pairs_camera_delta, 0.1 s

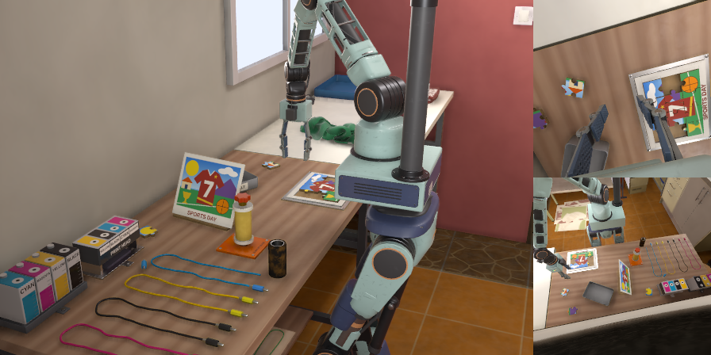R 99 -84 2095, 1 93 37, 92 14 -38, 65. Base. Camera 795, -1 -93 -37

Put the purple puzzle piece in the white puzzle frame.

position x=-55 y=-14 z=+22 rotation rx=+0.1 ry=+0.0 rz=+0.1 | base forward=+0 left=+0 turn_left=+0.0
